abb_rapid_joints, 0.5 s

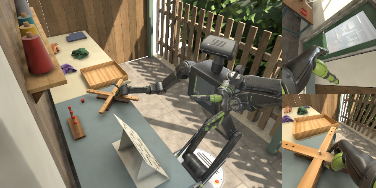R joints 19 33 8 76 -22 -91 128, 436 -645 61, 41 -44 -80, -71 -70 2, 17, tips 16 26 124, 17 70 125, 6 45 63, -10 43 56, -22 42 50. L joints 5 129 30 117 -112 63 1, 487 333 648, 97 -26 -2, -24 -91 33, 96, tips 15 12 123, 21 -106 124, 4 -106 125, -13 -107 122, -28 -104 102. Torso joints 455. Base. Camera 936 715 1151, -38 -70 -60, -87 50 -2
T_ROB_R: MoveAbsJ [18.6,33.3,7.8,75.7,-21.9,-91.2,128.0], vmax, fine, tool0;
T_ROB_R: g_MoveTo 17.1;
T_ROB_R: Set_thumb [15.5,25.7,123.9];
T_ROB_R: Set_index [16.5,70.4,125.3];
T_ROB_R: Set_middle [6.4,45.2,62.9];
T_ROB_R: Set_ring [-10.3,43.1,55.8];
T_ROB_R: Set_little [-22.0,41.8,50.4];
T_ROB_L: MoveAbsJ [4.6,128.9,29.9,117.5,-112.2,62.9,0.5], vmax, fine, tool0;
T_ROB_L: g_MoveTo 96.0;
T_ROB_L: Set_thumb [15.0,12.0,123.1];
T_ROB_L: Set_index [21.1,-105.7,124.2];
T_ROB_L: Set_middle [4.0,-106.2,125.3];
T_ROB_L: Set_ring [-12.6,-106.9,121.5];
T_ROB_L: Set_little [-28.2,-104.4,102.2];
Set_torso [455.3];
Set_base [0.0,0.0,0.0];

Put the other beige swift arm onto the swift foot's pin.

T_ROB_R: MoveAbsJ [18.6,33.3,7.8,75.6,-21.9,-91.1,128.0], vmax, fine, tool0;
T_ROB_R: g_MoveTo 31.5;
T_ROB_R: Set_thumb [14.6,15.1,124.0];
T_ROB_R: Set_index [14.8,79.8,125.5];
T_ROB_R: Set_middle [6.4,43.2,69.9];
T_ROB_R: Set_ring [-10.3,41.1,61.8];
T_ROB_R: Set_little [-21.0,39.8,56.4];
